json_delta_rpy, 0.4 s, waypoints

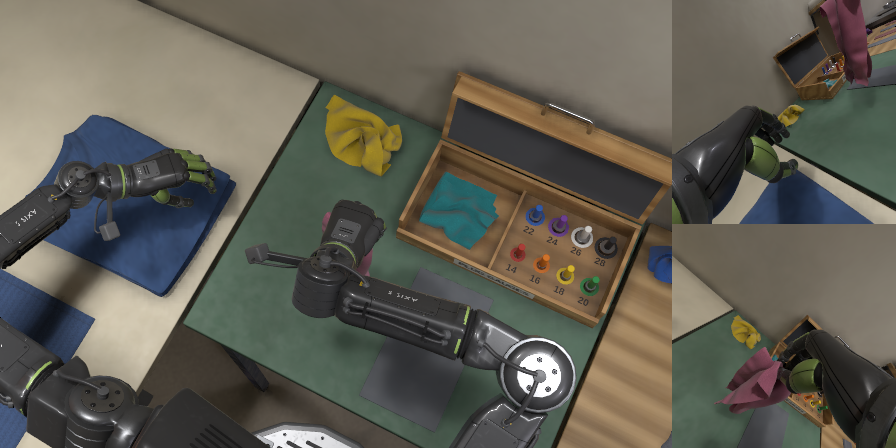R 457 55 1145, 18 1 -98, 98 13 18, 0, tips 18 47 122, 23 60 125, 4 49 125, -12 49 122, -27 52 109. L 457 364 983, 22 -39 -89, -73 54 -42, 36, tips 15 -21 124, 21 -72 126, 4 -72 125, -12 -73 121, -28 -75 109. Base. Camera 84 -174 2371, 29 19 -94, 45 -89 -4

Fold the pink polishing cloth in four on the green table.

{"right": {"position": {"x": 46.8, "y": -14.8, "z": 27.6}, "rotation": {"roll": 1.1, "pitch": -6.7, "yaw": -9.1}, "thumb": {"thumb_x": 1.7, "thumb_y": 27.4, "thumb_z": -16.1}, "index": {"index_x": -2.8, "index_y": -18.0, "index_z": -7.5}, "middle": {"middle_x": 0.5, "middle_y": -8.5, "middle_z": -4.7}, "ring": {"ring_x": 0.0, "ring_y": 0.4, "ring_z": 0.0}, "little": {"little_x": 0.1, "little_y": 0.1, "little_z": 0.0}}, "left": {"position": {"x": 0.0, "y": 0.1, "z": 0.0}, "thumb": {"thumb_x": 0.2, "thumb_y": 0.3, "thumb_z": 0.1}, "index": {"index_x": 0.0, "index_y": -0.1, "index_z": 0.0}, "middle": {"middle_x": 0.0, "middle_y": -0.4, "middle_z": 0.8}, "ring": {"ring_x": 0.0, "ring_y": -0.1, "ring_z": 0.0}, "little": {"little_x": 0.0, "little_y": -0.2, "little_z": 0.0}}}
